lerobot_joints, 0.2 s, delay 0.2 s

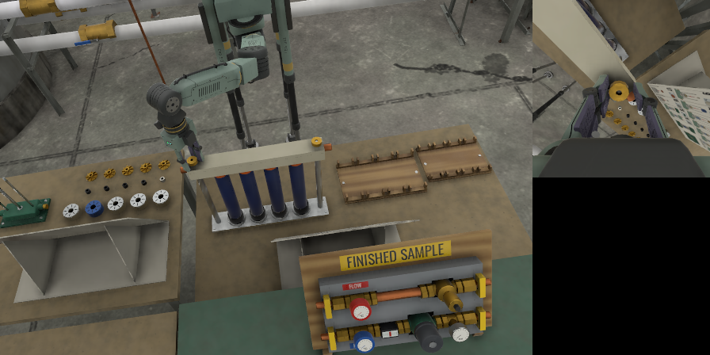R joints -8 113 83 53 -104 -109 -100, 809 -219 1058, 1 1 -100, 78 -63 1, 40. Torso joints 615. Base. Camera 1644 56 2007, -61 -5 -79, 10 99 -13
{"j1.pos": -8.0, "j2.pos": 113.1, "j3.pos": 83.3, "j4.pos": 52.9, "j5.pos": -104.3, "j6.pos": -108.5, "j7.pos": -99.7, "grip.pos": 33, "t1.pos": 614.6, "forward.pos": 0.0, "left.pos": 0.0, "turn_left.pos": 0.0}

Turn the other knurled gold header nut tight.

{"j1.pos": -7.6, "j2.pos": 112.3, "j3.pos": 82.1, "j4.pos": 52.4, "j5.pos": -103.0, "j6.pos": -109.3, "j7.pos": -76.5, "grip.pos": 21, "t1.pos": 615.4, "forward.pos": -0.2, "left.pos": 0.1, "turn_left.pos": 0.0}
